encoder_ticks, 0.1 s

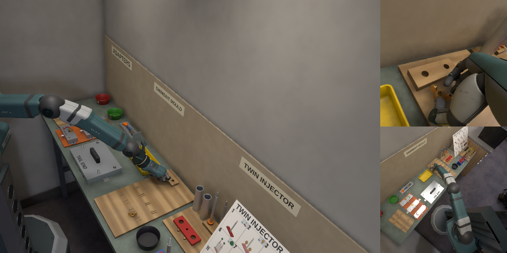R joints 101 74 52 14 28, -63 -771 19, 26 -17 -95, -55 -83 0, 14, tips 17 26 107, 17 68 107, 6 44 75. Torso joints 628. Base. Camera -1110 -605 1069, 80 -21 -57, -18 -98 12
3200,2888,2639,2204,2372,14,17,26,107,17,68,107,6,44,75,628,0,0,2048

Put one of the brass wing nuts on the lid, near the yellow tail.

3199,2889,2642,2199,2373,14,17,26,107,18,68,107,6,44,75,628,0,0,2048
